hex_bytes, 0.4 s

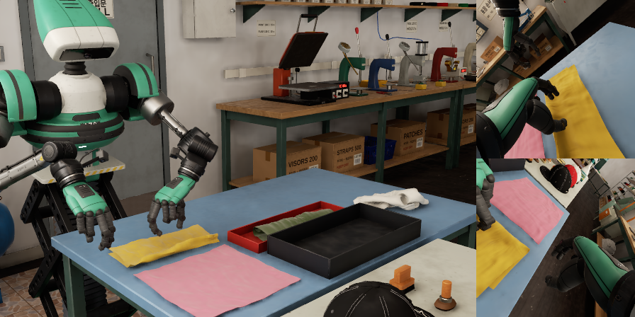R -328 472 1178, 0 100 1, 73 1 -68, 44, tips 15 17 124, 24 76 125, 6 76 125, -10 40 66, -22 39 60. L -185 500 1333, -1 100 -1, 75 1 66, 53, tips 15 -13 124, 24 -81 125, 6 -80 125, -10 -40 66, -21 -39 60. Base. Camera 555, 0 23 97, 100 1 0

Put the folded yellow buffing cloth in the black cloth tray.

8008008008008008008A68008008008008008008008008008008008008008008008257B89568068068C4721800800800800800800800800800800800800800800800800800800
